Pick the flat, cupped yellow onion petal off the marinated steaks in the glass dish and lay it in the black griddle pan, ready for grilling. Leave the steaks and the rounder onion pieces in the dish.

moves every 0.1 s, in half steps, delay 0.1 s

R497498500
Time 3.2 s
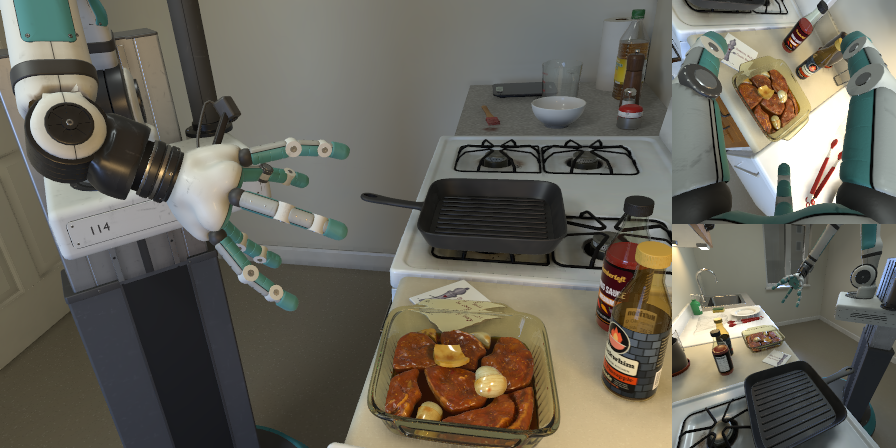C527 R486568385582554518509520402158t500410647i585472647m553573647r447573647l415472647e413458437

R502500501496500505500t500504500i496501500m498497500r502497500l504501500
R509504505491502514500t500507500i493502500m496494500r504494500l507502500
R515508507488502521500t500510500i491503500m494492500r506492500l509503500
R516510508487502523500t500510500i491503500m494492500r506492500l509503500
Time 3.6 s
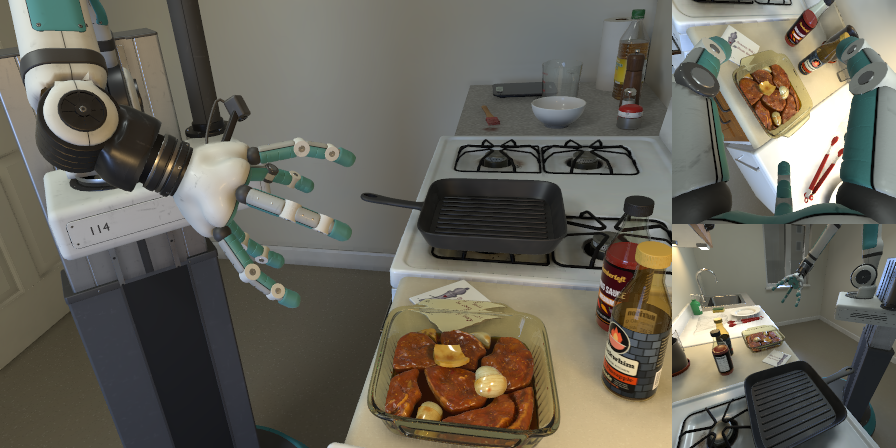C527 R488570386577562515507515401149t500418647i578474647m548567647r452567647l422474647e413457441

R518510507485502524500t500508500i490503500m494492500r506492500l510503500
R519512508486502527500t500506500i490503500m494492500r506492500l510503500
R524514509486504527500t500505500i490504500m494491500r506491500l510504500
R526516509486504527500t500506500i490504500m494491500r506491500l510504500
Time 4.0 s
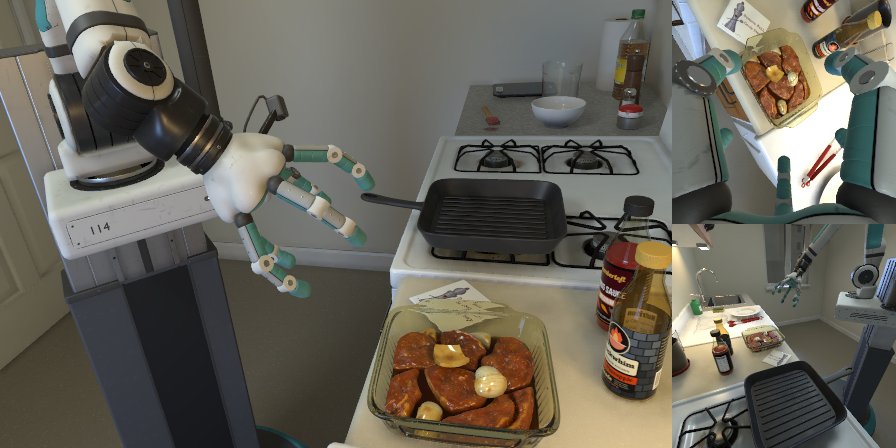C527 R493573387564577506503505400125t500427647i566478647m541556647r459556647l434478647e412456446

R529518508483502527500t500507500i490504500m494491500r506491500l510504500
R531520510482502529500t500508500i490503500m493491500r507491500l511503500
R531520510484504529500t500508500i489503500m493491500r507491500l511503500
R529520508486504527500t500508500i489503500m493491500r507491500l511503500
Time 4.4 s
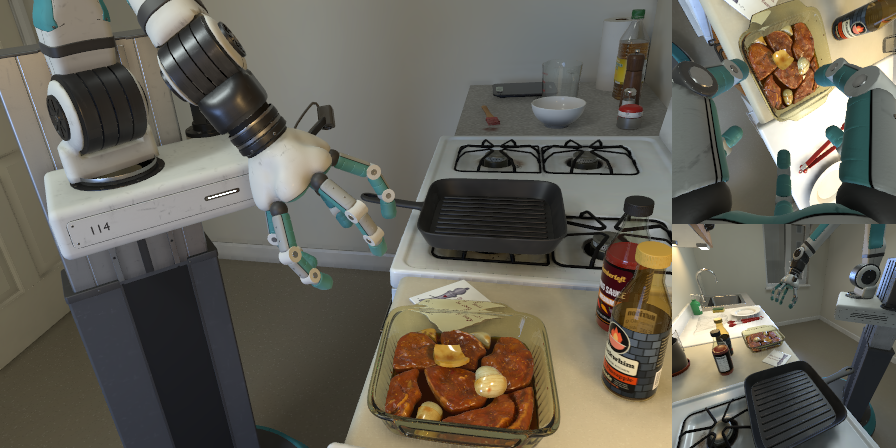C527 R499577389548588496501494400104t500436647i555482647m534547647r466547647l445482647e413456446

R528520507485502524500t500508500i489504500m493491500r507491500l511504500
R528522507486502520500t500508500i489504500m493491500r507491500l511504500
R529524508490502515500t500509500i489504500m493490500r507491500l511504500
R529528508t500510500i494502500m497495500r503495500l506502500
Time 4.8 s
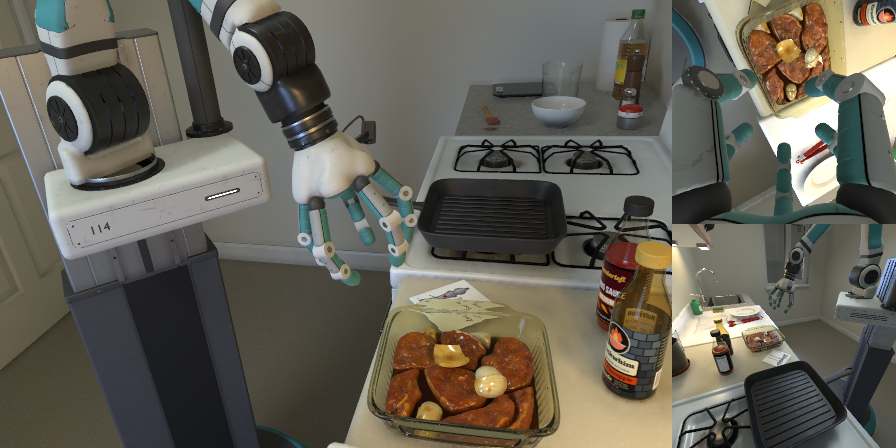C527 R505583390532594486501485401080t500446647i542487647m526536647r474536647l458487647e420457443

R529528506t500511500i495501500m497496500r503496500l505501500
R527528504t500511500
R526528506t500506500
R525532505t500502499i498501499m499498499r501498499l502501499
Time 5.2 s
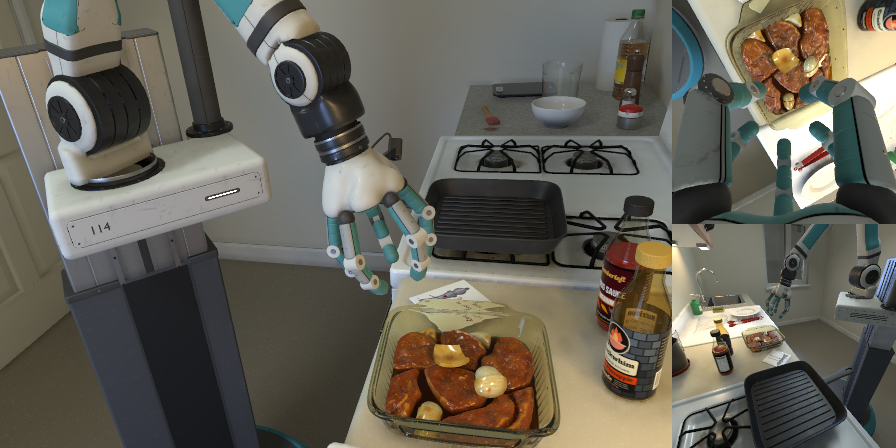C527 R513590391530594485501484401062t500460647i536488647m522531647r478531647l464488647e431460438

R526532503t500503500i500500499m500500499r500499500l500500499
R525532505
R523532503t500502500l499500500
R520532501
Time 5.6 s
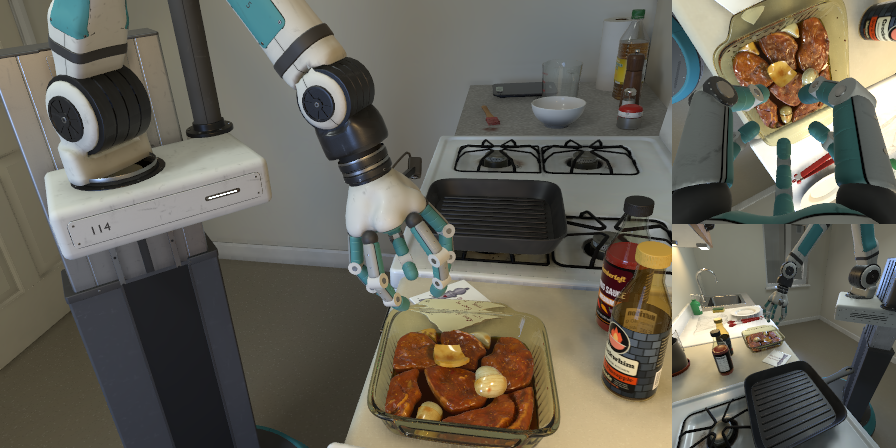C527 R519598392530594485501484401059t500463647i536488646m522530646r478530647l465488646e439464435

R520534501
R518532500
R516532500
R514528499
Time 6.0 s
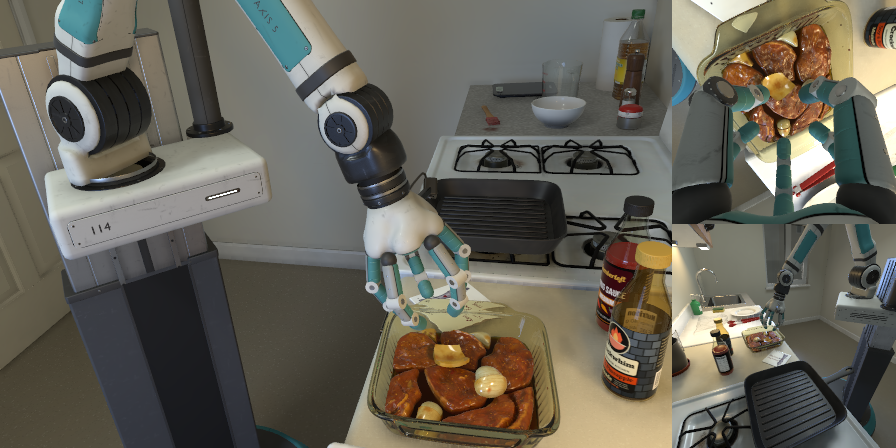C527 R524605392531594485501484401059t500463647i536488646m522531646r478530647l464488646e447468431

R511526499500500500500
R508524499500502503500
R507522498501502508500
R507520498504500514500
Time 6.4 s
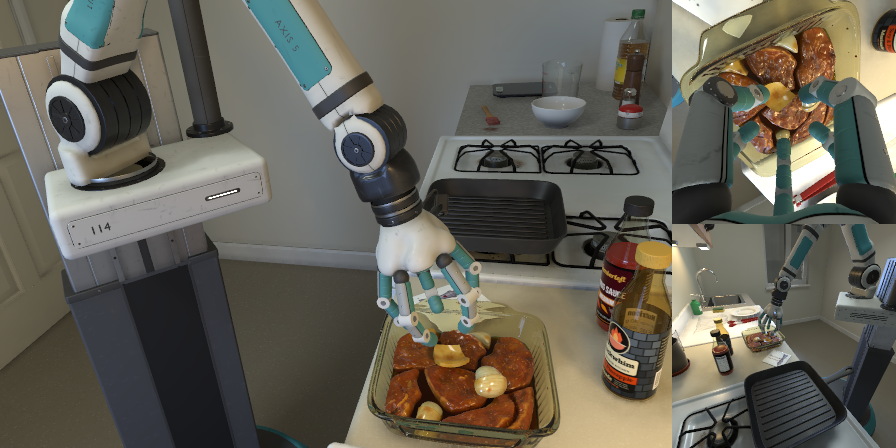C527 R526611391527595485501484401059t500463647i536488646m522531646r478530647l464488646e453471429

R507516498506500518500
R505512497505500519500
R504510498503500518500
R503508500504500517500
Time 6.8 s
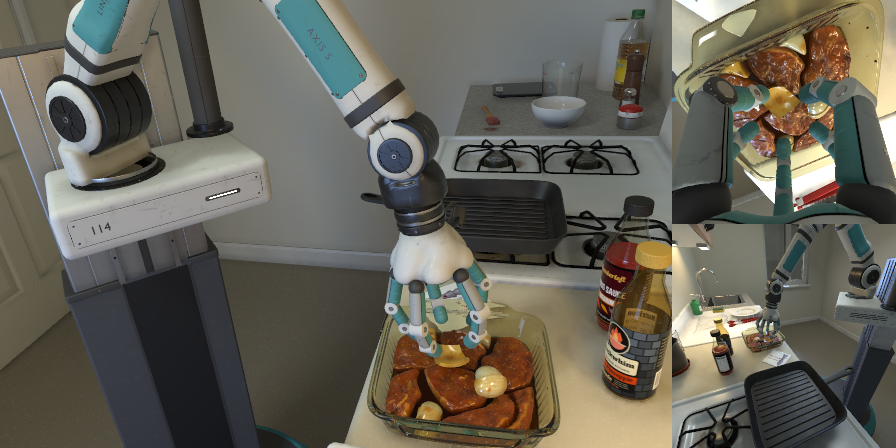C527 R528615391514598489503488401059t500463647i536488646m522531646r478530647l464488646e459476427

R500506500504502514500
R498502499
hold
hold
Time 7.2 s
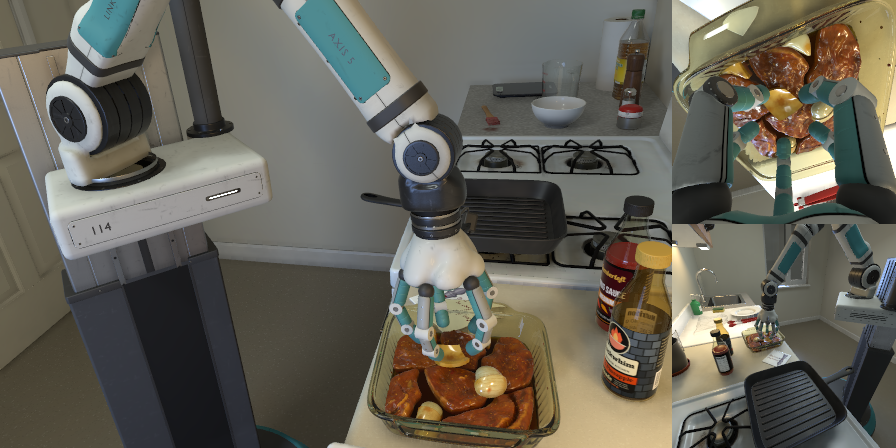C527 R528616391508599490503490401059t500463647i536488646m522531646r478530647l464488646e461478426

hold
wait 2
R496498502
R496496502
R496496502
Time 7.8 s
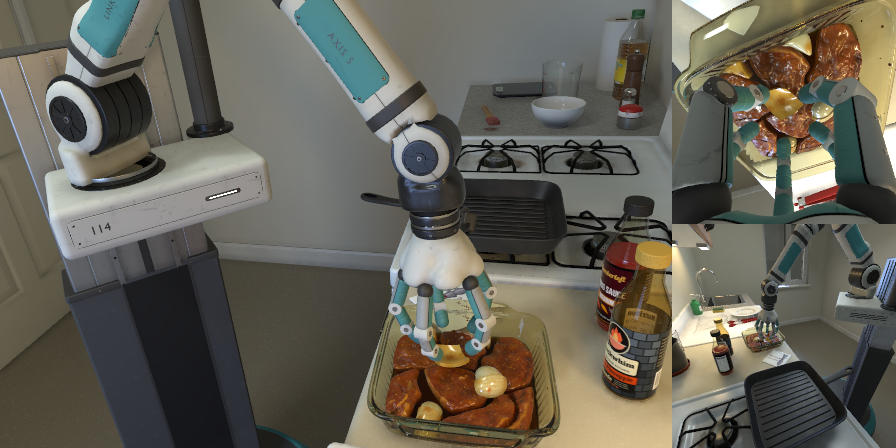C527 R528616391508599490503490401059t500463647i536488646m522531646r478530647l464488646e461478426

hold
hold
R497512497
R495526496
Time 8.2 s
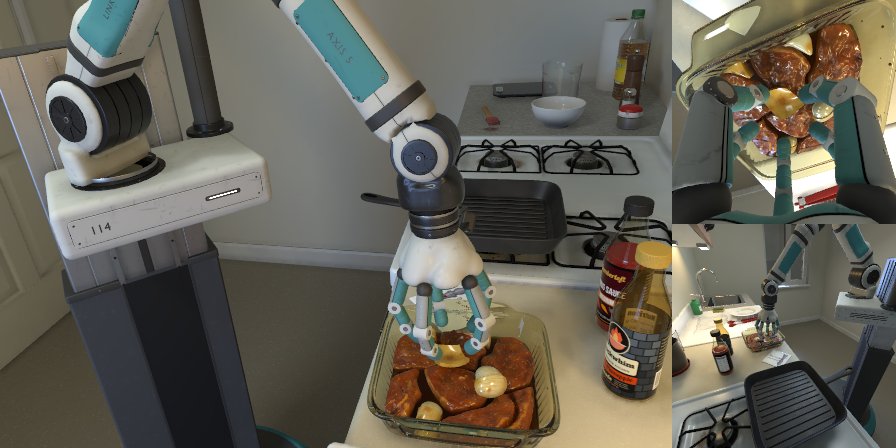C527 R528616391508599490503490401059t500463647i536488646m522531646r478530647l464488646e461478426

R497534497
R497532500
R496526502
R497516500
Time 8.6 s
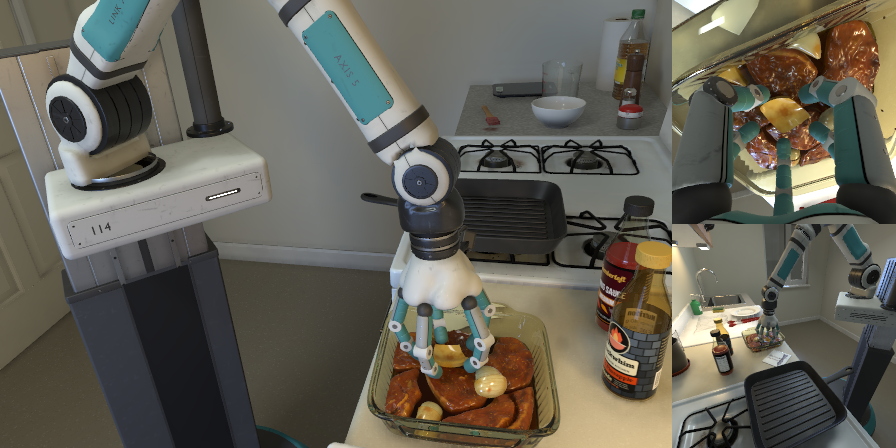C527 R528624390508599490503490401059t500463647i536488646m522531646r478530647l465489646e465482424

R497510500
Rl499499501
Rr501501500
Rl498498502
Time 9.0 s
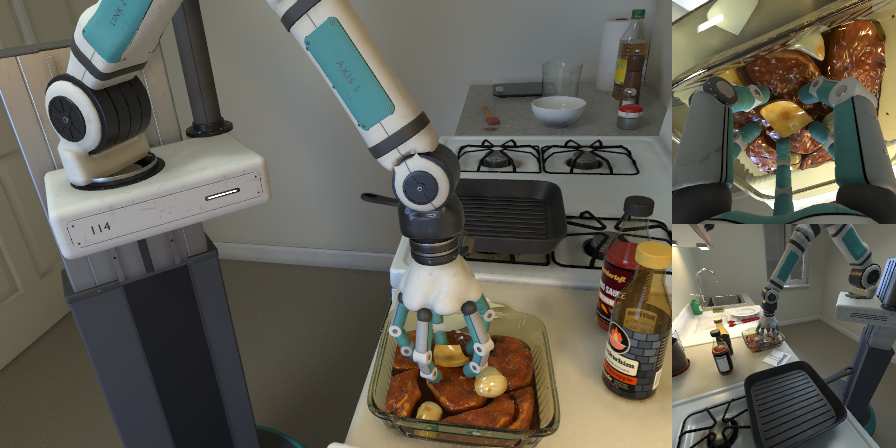C527 R527625390507599490503490401059t500463647i536488646m522531646r478530647l466490645e465483424

Rl497498502
Rt500502500i499501501m499499501r502498500l499499502
Rt500505500i496501500m498497500r503496500l503500501
hold
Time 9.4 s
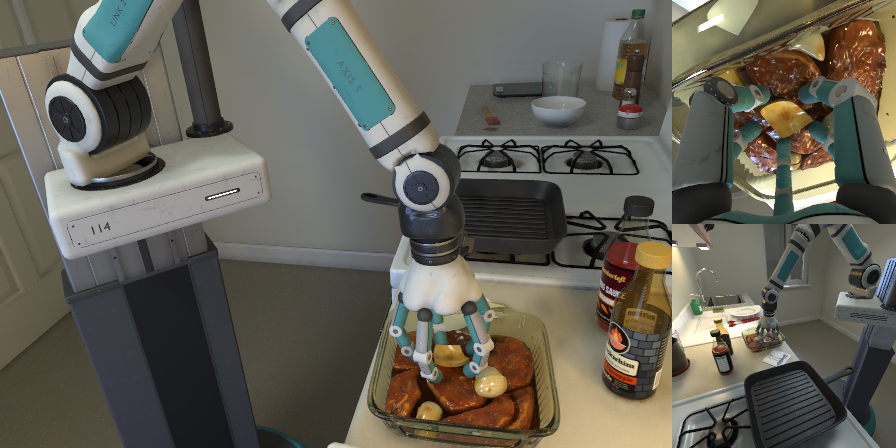C527 R527625390507599490503490401056t500465647i535489647m522530647r479529646l467490646e465483424

Rt500505500i495501500m497496500r503496500l503501501
Rt500505500i496502500m497496500r503496500l503501501
Rt500505500i496502500r503496500l504501501
Rt500506500i495502500m497496500r503496500l504501501
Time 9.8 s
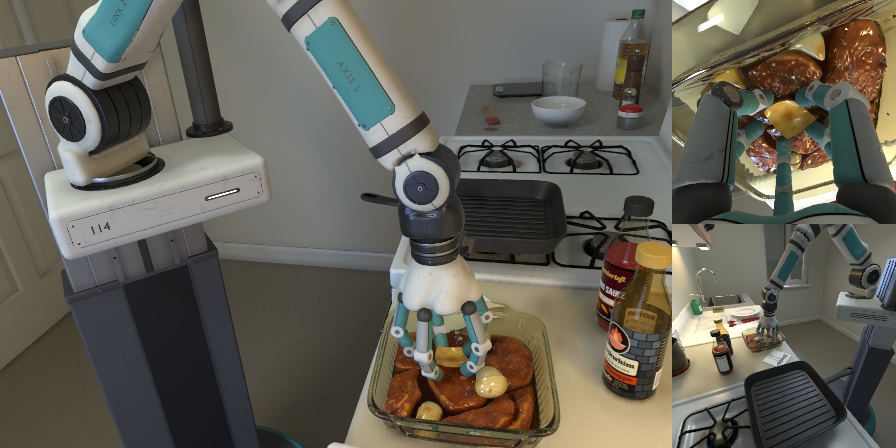C527 R527625390507599490503490401048t500469647i530490647m519527647r481526647l470491646e465483424

Rt500506499i495501500m497495500r504495500l505501500
Rt500502499i495501500l505501500
Ri494502499m496494499r504494499l506501500
Ri493502499m495493499r501498499
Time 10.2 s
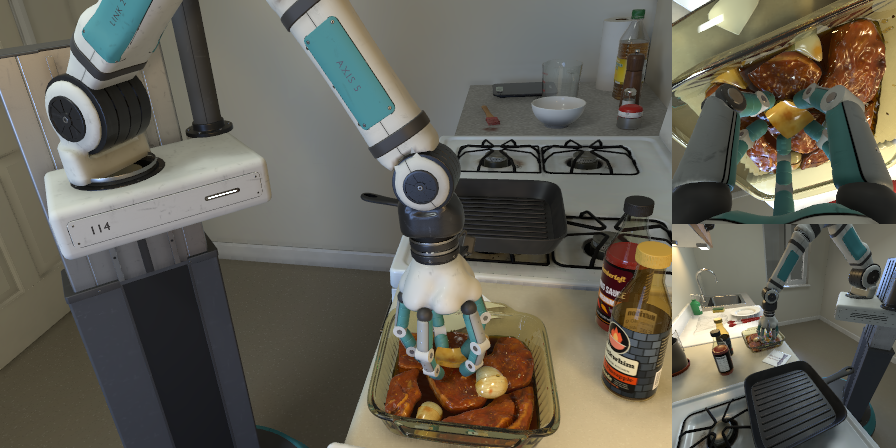C527 R527624390507599490503490401044t500470647i528491648m518525648r483524648l474492647e465483424

Ri493502499m496493499r501499499l506501500
Ri493502499m499497498l501500499
Ri493503499
Rt500503499i495502498m497494498r503497499l504501499
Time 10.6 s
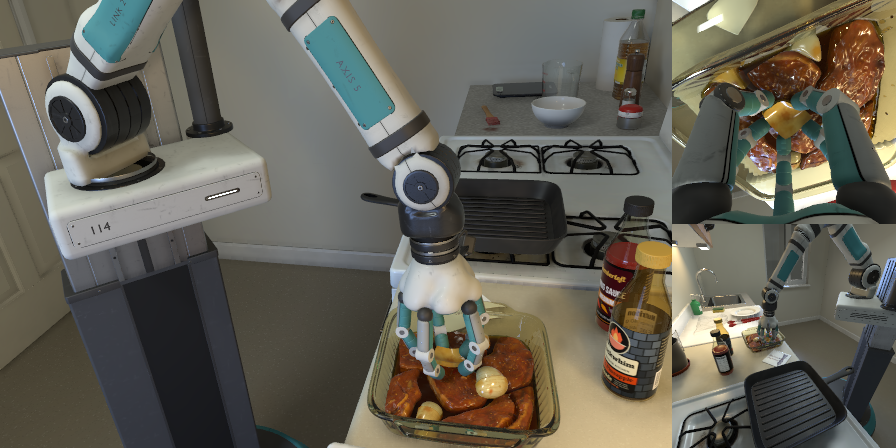C527 R527624390507599490503490401044t500470647i524492648m516524647r482524647l475493647e465483424

Rt500505498i493503496m495492497r504495497l507501498
hold
Rr503495498
Rl506501498
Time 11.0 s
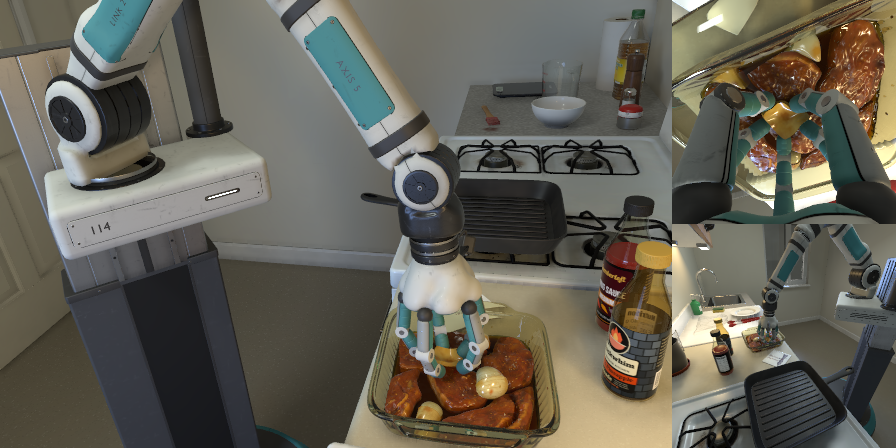C527 R527624390507599490503490401040t500471647i522493646m515522647r483523646l476493647e465483424

Rm497494498
hold
R497502500
R497500500
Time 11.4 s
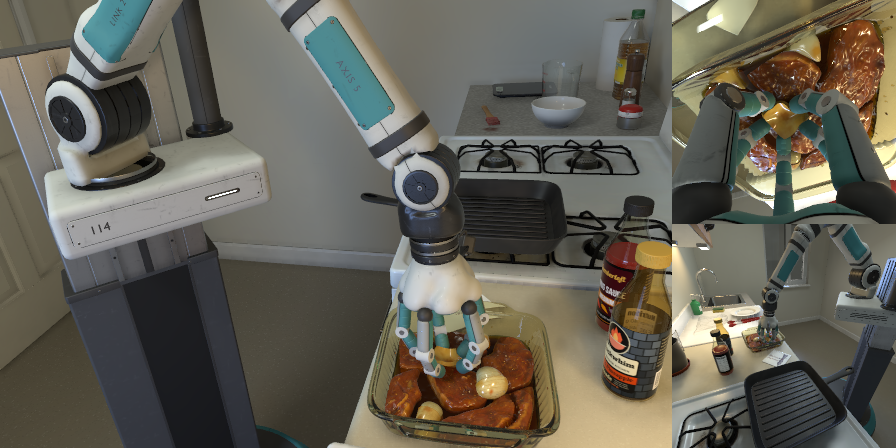C527 R527624390508599490503490401039t500471647i522493646m515521646r483522646l477493646e465483424

R499494502
R497488503
R496478502500500497500
R494468501499498492500i498500499
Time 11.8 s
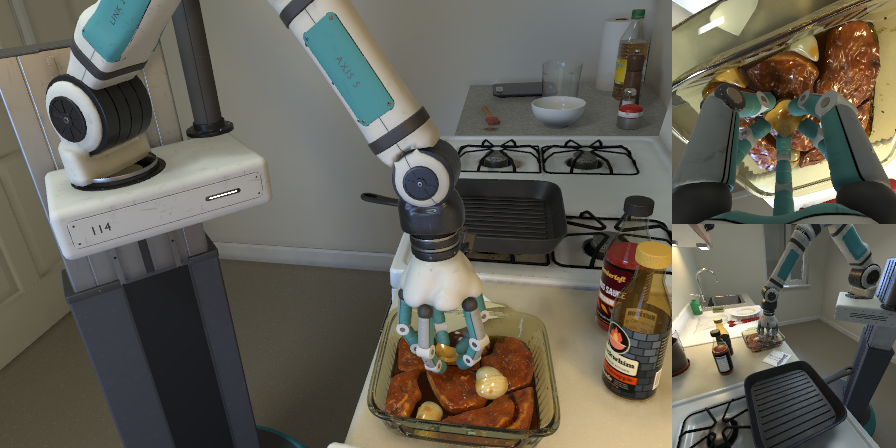C527 R528622390508599490503490401036t500472646i518494645m515518646r485520645l478493646e464481425

R494460501497498485500
R494458501497500479500
R496466502495500478500
R497476500495500481500
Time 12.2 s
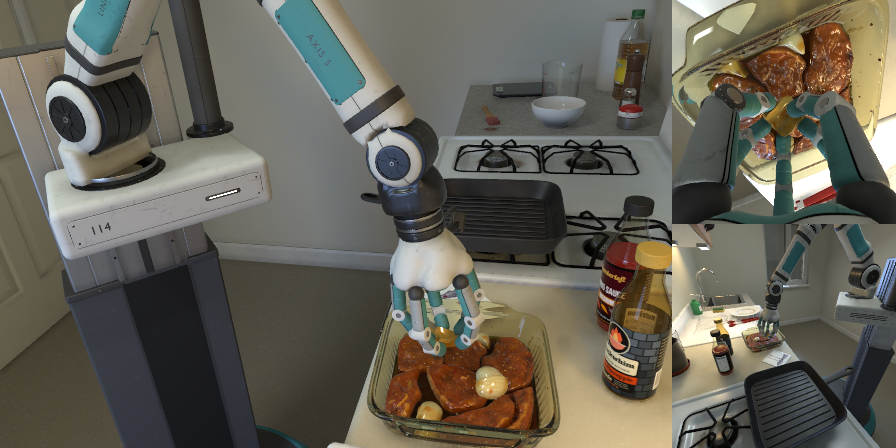C527 R527614390522597488502487401035t500472646i518494644m514518646r485520645l478494646e456474427

R497488500
hold
hold
hold
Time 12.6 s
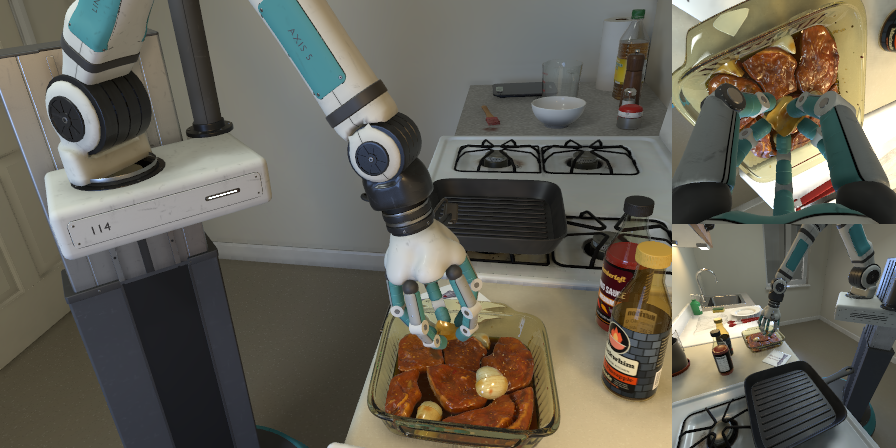C527 R528613390526596487501486401035t500472646i518494644m514518646r485520645l478494646e454473428

hold
hold
hold
R503484515500494497500
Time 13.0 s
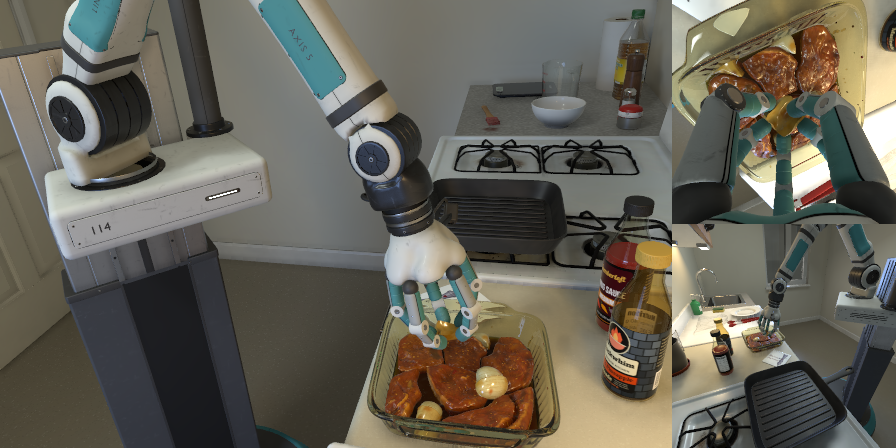C527 R527613390526596487501486401034t500472646i518494644m514518646r485520645l478494646e454473428

R510468532498490496500
R518458551498488496500
R522458565500488497500
R529462575499486494500
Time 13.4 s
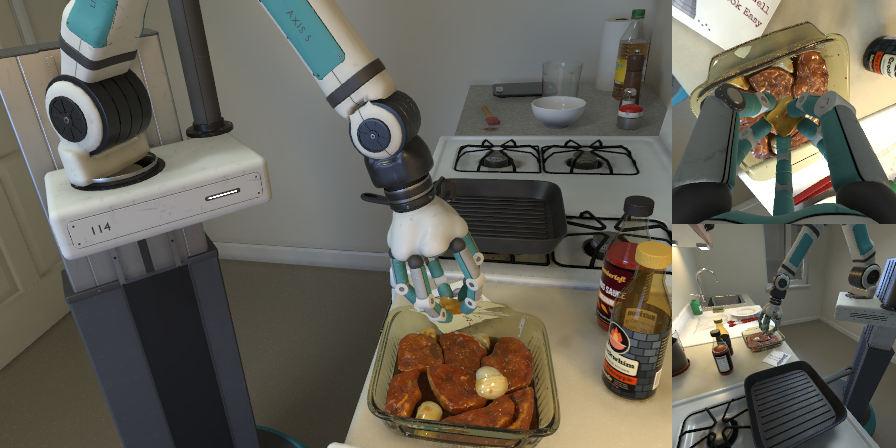C527 R532605400529595488509485402034t500472646i518494644m514518646r485520645l478494646e451469434

R532464584499484494500
R533470589499484494500
R534474590499484494500
R536480592501484498500
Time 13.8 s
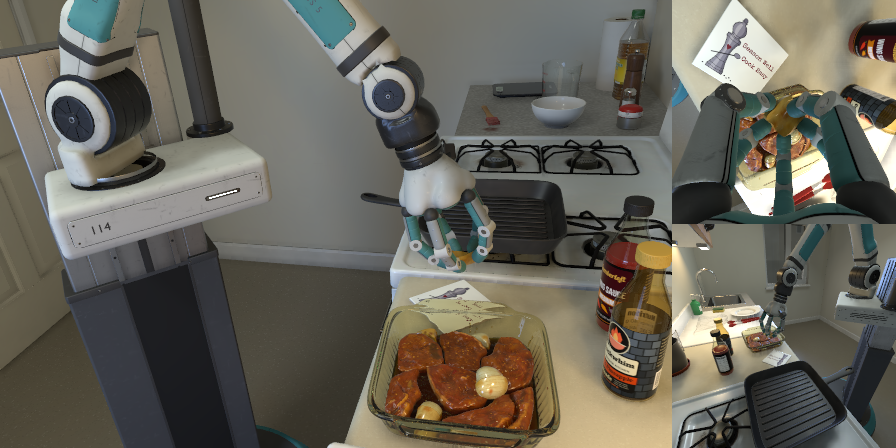C527 R538600416534594490518483403034t500472646i518494644m514518646r485520645l478494646e449467440

R538482593502482501500
R536488592502482501500
R536492592502482501500
R536498592502480501500
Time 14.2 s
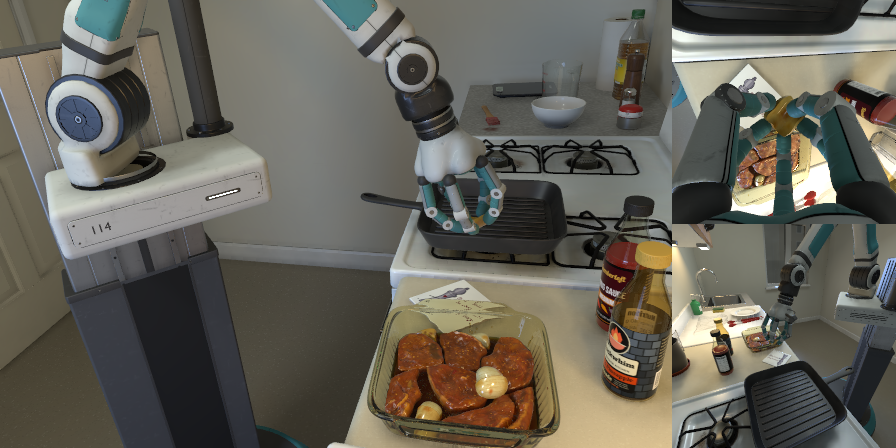C527 R547597437534594495531484406034t500472646i518494644m514518646r485520645l478494646e451467446

R536502592500480503500
R536508592502482501500
R536512592502482501500
R534522590500484503500
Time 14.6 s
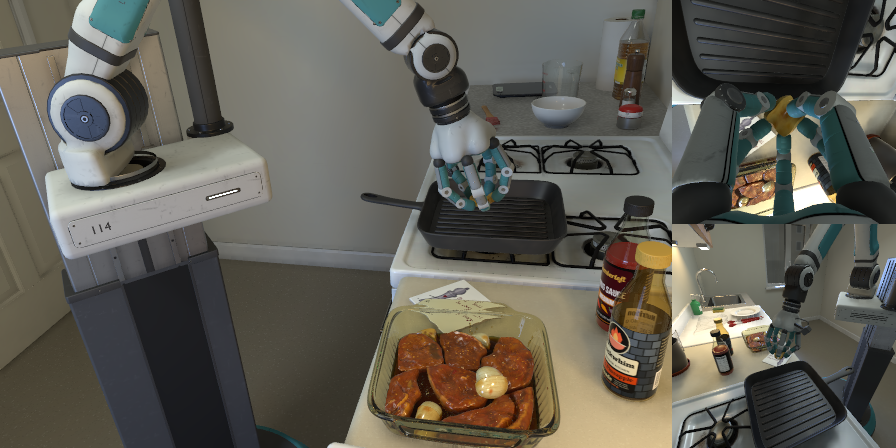C527 R556598457533595500544485412034t500472646i518494644m514518646r485520645l478494646e457471453

R533530586500486503500
R530542577499486504500
R526548563499488504500
R517550545500488503500
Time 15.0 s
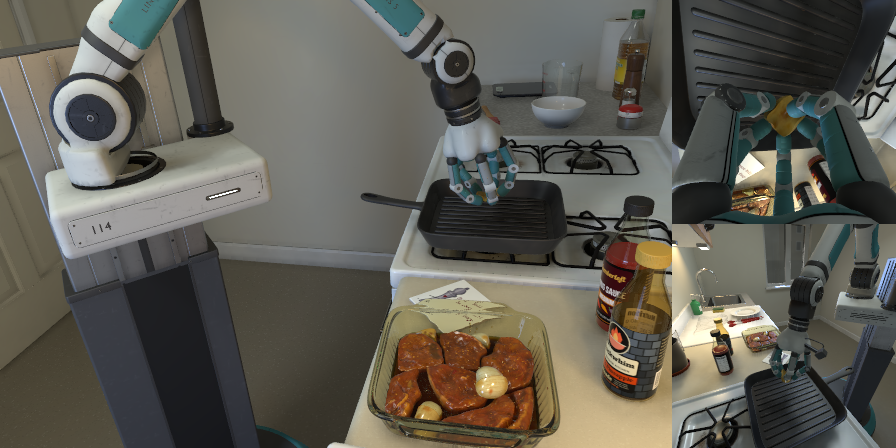C527 R563606475529596502554485417034t500472646i518494644m514518646r485520645l478494646e466478460

R510546529500488503500
R503536515500490503500
R501526508500492503500
R500512503500494503500
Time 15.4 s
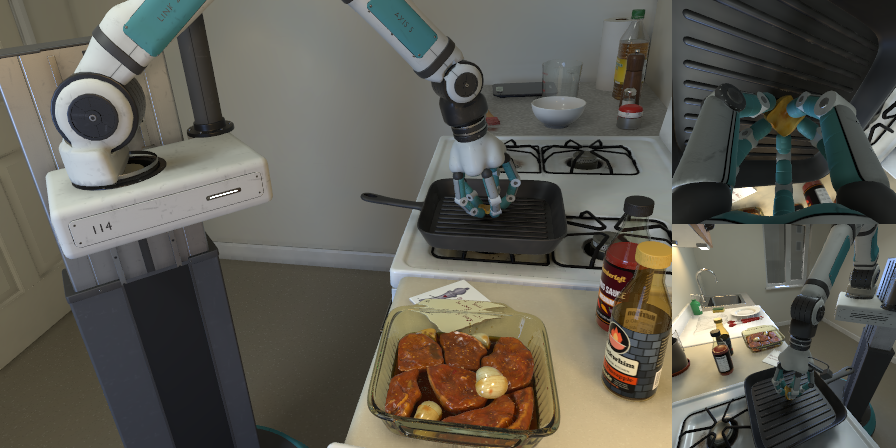C527 R565615481526596504561487422034t500472646i518494644m514518646r485520645l478494646e474486464

hold
hold
hold
hold
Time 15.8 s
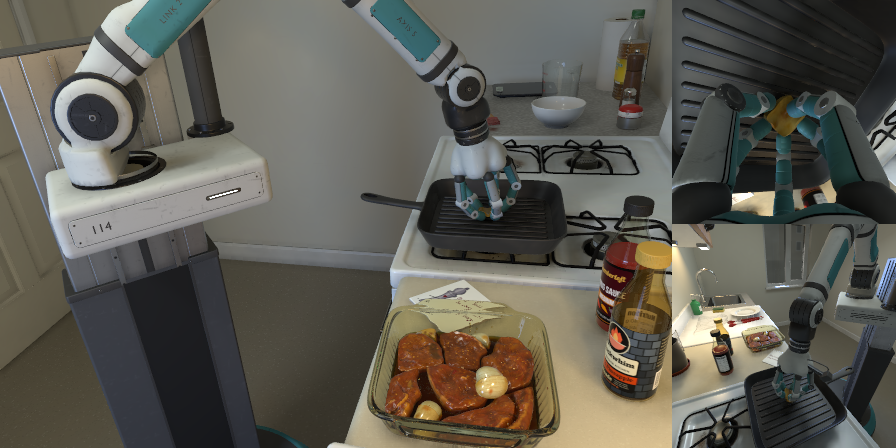C527 R566617481525597505562488423034t500472646i518494644m514518646r485520645l478494646e475488464

hold
R498498499
hold
hold
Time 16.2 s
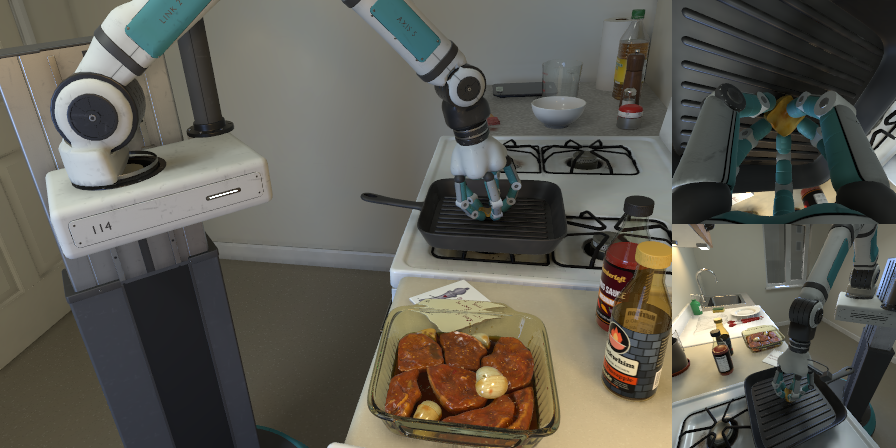C527 R566617481525597505562488423034t500472646i518494644m514518646r485520645l478494646e475488464

R497498497
hold
R498504499
R497506500i501500501m498499500r501500500l504500499
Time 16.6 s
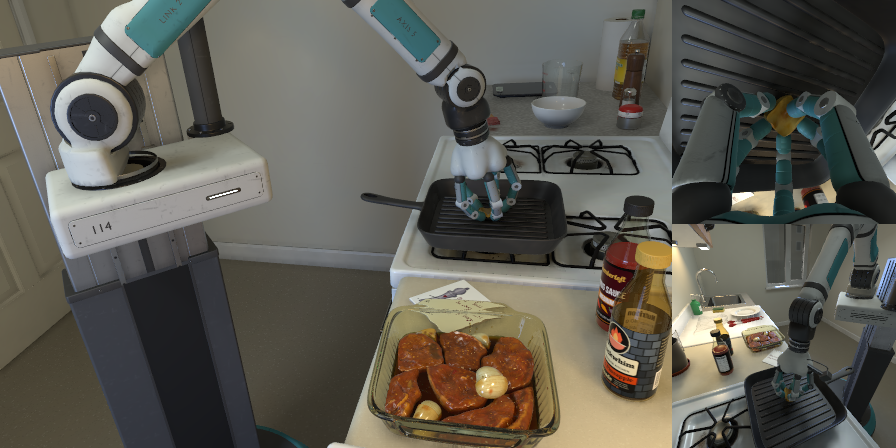C527 R566617481525597505562488423034t500472646i518494644m514518646r485520645l478494646e475488464

R497504500t500497500i507498502m502504500r498504501l498498500
Rt500491500i516495502m507511501r493509501l488495500
Rt500488500i519494501m509514500r491512501l484494500
Rt500490500m508512500
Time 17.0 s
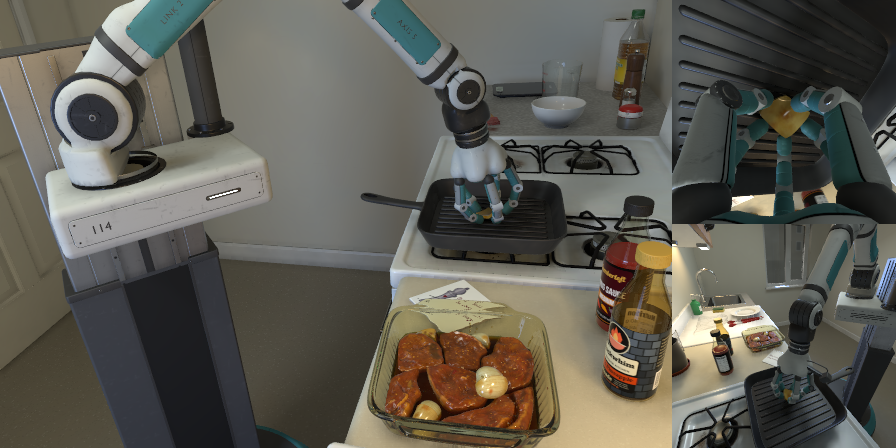C527 R566618481525597505562488423053t500464646i531490646m520527646r480528646l469490646e475488464

Rt500495500m504507500
Rl495498500
Rr499501500
Rl496499501
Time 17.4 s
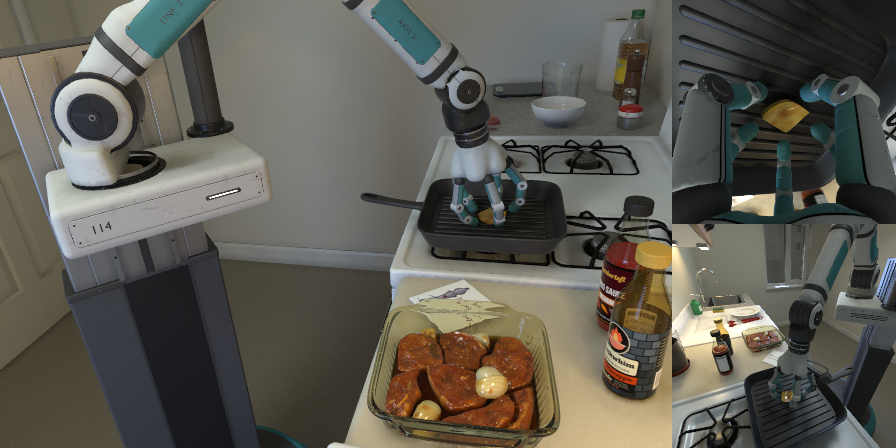C527 R566618481525597505562488423066t500459646i538488646m524533646r476533647l463488646e475488464

R498498499
R498496499l496499501
hold
R497494500l497499501
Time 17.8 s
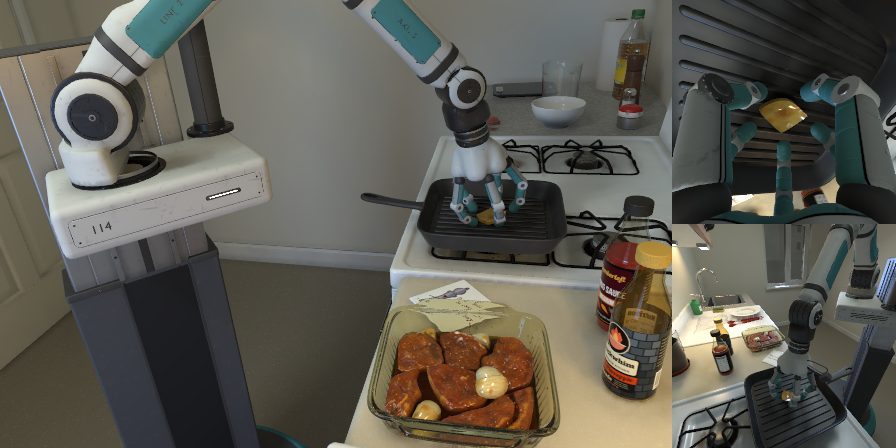C527 R566617481525597505562488423066t500459646i538487646m524533646r476533647l460487646e475488464

R497492500
R497488500t500497500i503499500m502502500r498502500l497499500
R497478500500500497500t500494500i507498500m504505500r496505500l496499499
R496464499501500496500t500494500m504505500r496505500
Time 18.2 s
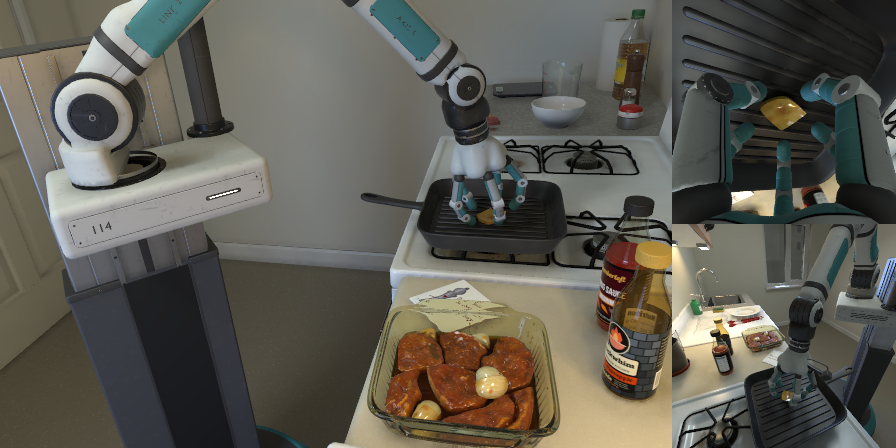C527 R566616481525597505562488423069t500457646i540487646m525534646r475534647l458486647e475487464

R488448498502500494500t500496500l497499500
R478432495501500496500
R465420492501500496500
R455418492501500496500
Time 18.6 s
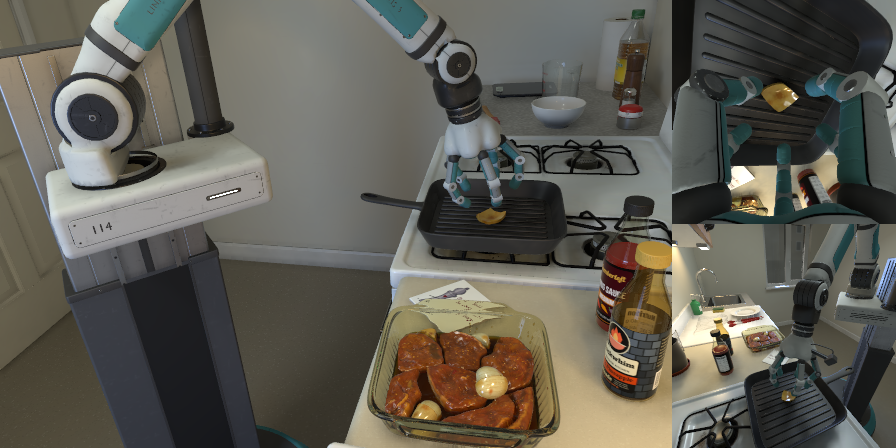C527 R562601480529595506562486423079t500452646i545485646m528539646r472538647l454485647e464477462

R452426492499500494500
R455440492501500496500
R464456494501500496500
R474472494
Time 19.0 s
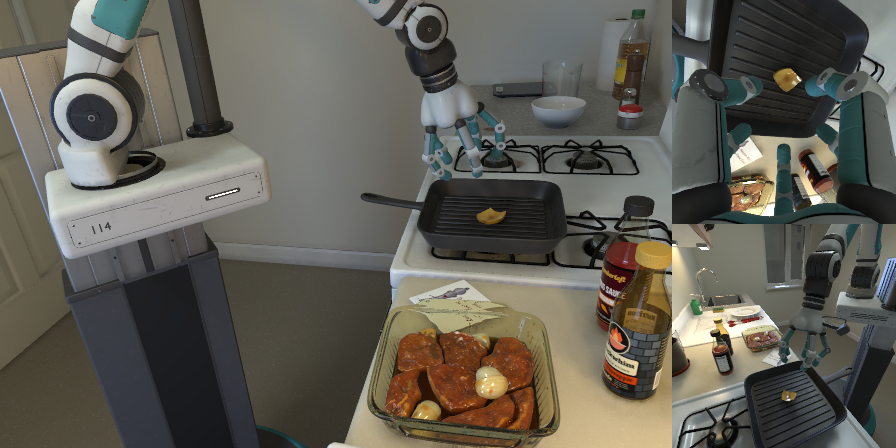C527 R552588478533594506561483423080t500452646i545485646m528539646r472539647l454485647e451468459

R487486497
hold
hold
hold
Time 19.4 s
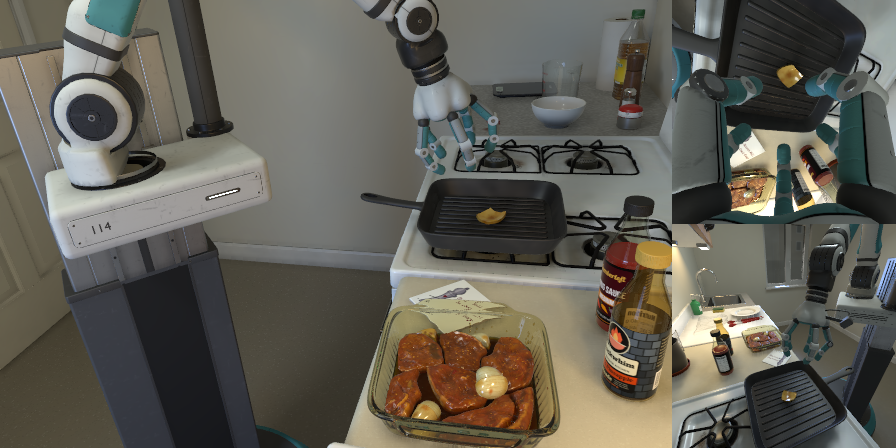C527 R551587478533594506561483423080t500452646i545485646m528539646r472539647l454485647e449467459

hold
hold
hold
hold
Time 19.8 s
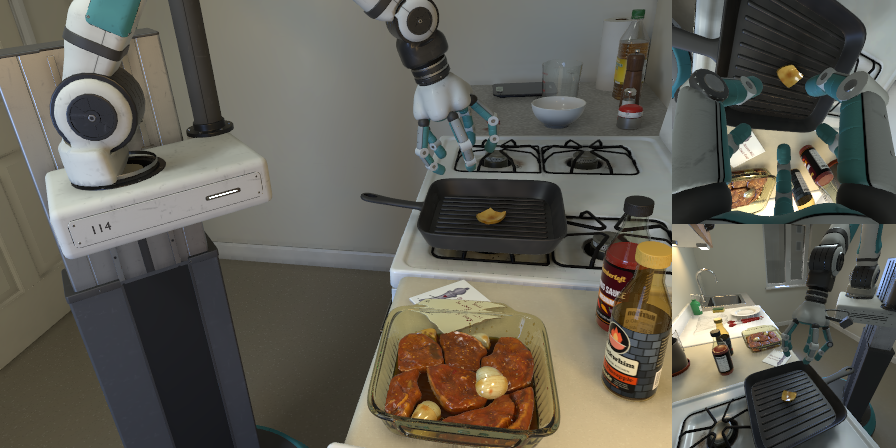C527 R551586478533594506561483423080t500452646i545485646m528539646r472539647l454485647e449467459

hold
hold
hold
hold
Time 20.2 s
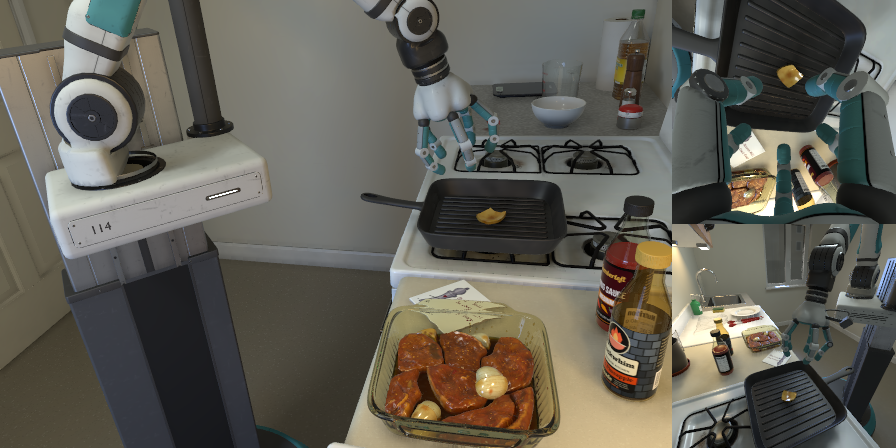C527 R551586478533594506561483423080t500452646i545485646m528539646r472539647l454485647e449467459

hold
hold
hold
hold
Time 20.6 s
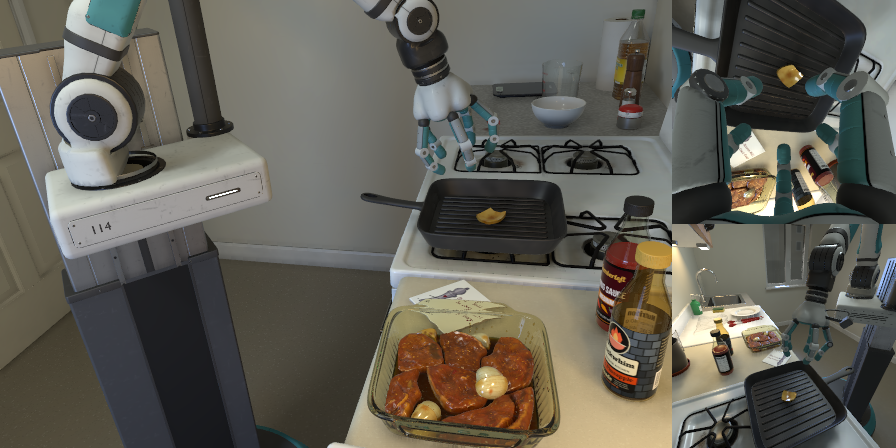C527 R551586478533594506561483423080t500452646i545485646m528539646r472539647l454485647e449467459

hold
hold
hold
hold
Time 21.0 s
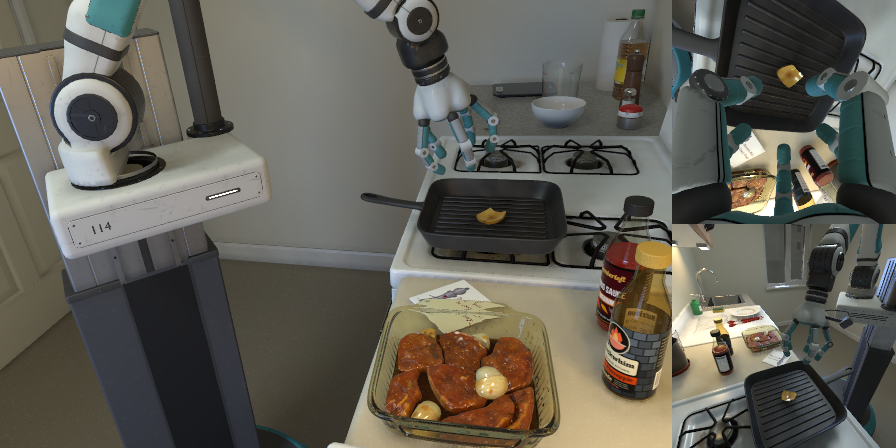C527 R551586478533594506561483423080t500452646i545485646m528539646r472539647l454485647e449467459

hold
hold
hold
hold
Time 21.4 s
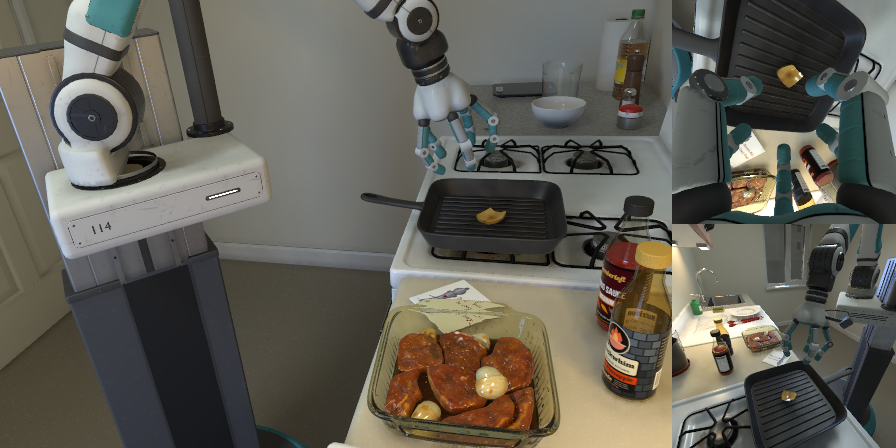C527 R551586478533594506561483423080t500452646i545485646m528539646r472539647l454485647e449467459

hold
hold
hold
hold
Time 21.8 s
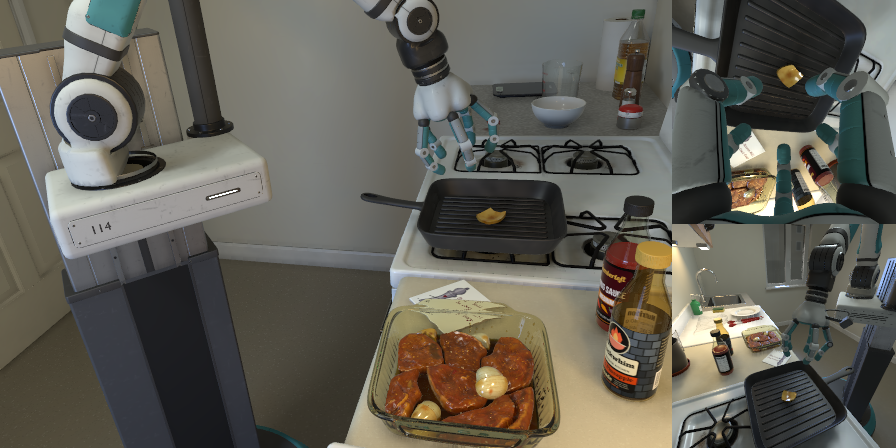C527 R551586478533594506561483423080t500452646i545485646m528539646r472539647l454485647e449467459

hold
hold
hold
hold
